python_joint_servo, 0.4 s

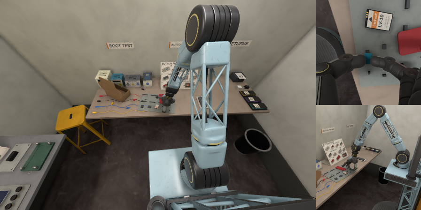R joints -1 34 4 126 20 17 2, 595 81 837, 8 15 -99, 95 -30 3, 8, tips 0 -17 158, 30 111 167, 0 14 160, -30 111 168. Torso joints 495. Camera 15 196 1639, 61 -6 -79, -9 -100 0
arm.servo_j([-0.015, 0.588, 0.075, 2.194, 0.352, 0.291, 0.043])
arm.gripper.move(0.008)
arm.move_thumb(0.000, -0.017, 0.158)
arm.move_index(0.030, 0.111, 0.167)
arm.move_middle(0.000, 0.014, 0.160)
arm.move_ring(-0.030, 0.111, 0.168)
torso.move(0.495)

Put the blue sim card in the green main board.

arm.servo_j([0.084, 0.561, 0.080, 2.184, 0.318, 0.349, -0.048])
arm.gripper.move(0.000)
arm.move_thumb(0.000, -0.015, 0.157)
arm.move_middle(0.000, 0.011, 0.159)
arm.move_ring(-0.030, 0.117, 0.163)
